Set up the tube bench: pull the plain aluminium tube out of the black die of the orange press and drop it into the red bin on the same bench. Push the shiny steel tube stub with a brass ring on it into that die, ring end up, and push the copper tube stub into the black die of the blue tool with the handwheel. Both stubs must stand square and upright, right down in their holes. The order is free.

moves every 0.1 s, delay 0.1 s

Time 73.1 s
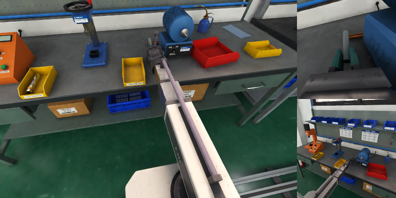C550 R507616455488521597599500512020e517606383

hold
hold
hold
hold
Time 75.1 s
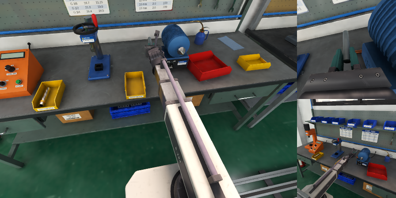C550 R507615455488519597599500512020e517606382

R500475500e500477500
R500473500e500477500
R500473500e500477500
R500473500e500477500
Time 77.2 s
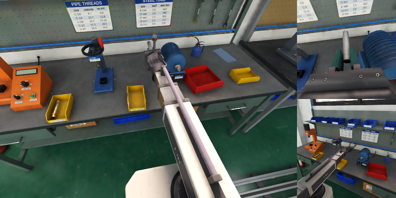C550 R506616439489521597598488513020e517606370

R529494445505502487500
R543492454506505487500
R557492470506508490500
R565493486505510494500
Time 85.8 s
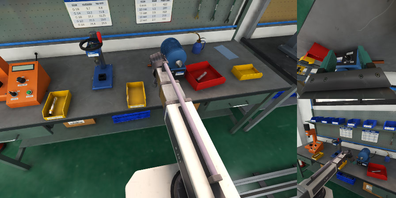C550 R526651415530593522409521535060e519606377

R464501549508531508500
R466501552508531507500
R467501555508530507500
R470501556508529506500
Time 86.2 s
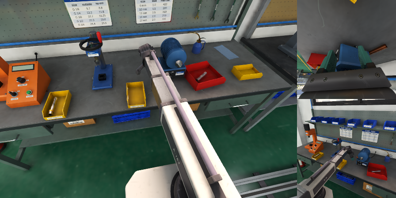C550 R511651436530593519432507573060e505606399

R474500558508528505500
R477500559508527504500
R482500554507524504500
R486500548506521503500
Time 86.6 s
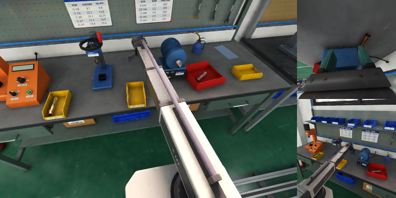C550 R500651462531594517470493595060e492606430

R491500539505516502500
R494500531504512502500
R496500522503508501500
R497500515502506501500
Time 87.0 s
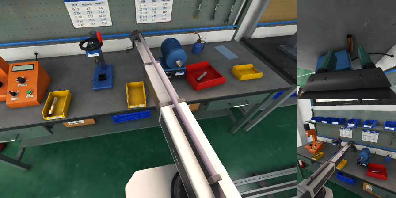C550 R497651475531594516488488598060e489606442

hold
R500500502
hold
hold
hold
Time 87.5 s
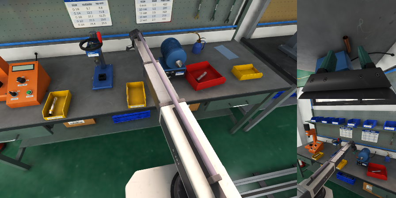C550 R496651478531594516492486599060e488606446

hold
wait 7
R510500502500500500473
R521500504
R528500506499500500500
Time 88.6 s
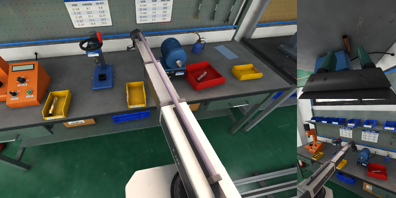C550 R499651479531594516492486599060e489606446

R528500506
R523500505
R516500503
R508500502
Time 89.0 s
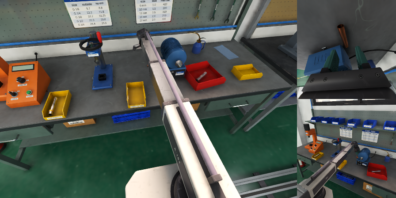C550 R509651481531594515492487599043e499606449

R503500501
hold
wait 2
R499503500
R500509500e499509501
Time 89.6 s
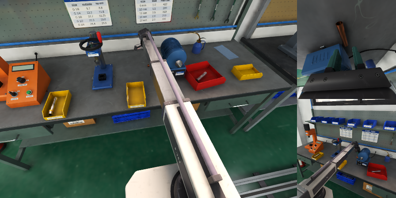C550 R511651481531594515492487599033e501606449

R500518500e500517501
R500524500e500522501
R500526500e500524501
R500523500e499523501
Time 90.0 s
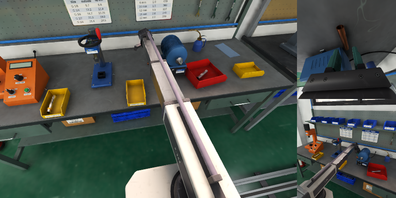C550 R511651481531594515492487599033e501606449

R500516500e499516501
hold
hold
hold
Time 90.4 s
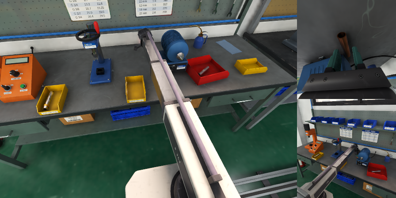C550 R511651481531594515492487599033e501606449

hold
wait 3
R500503500
R500509500e500509501
R500516500e500516501
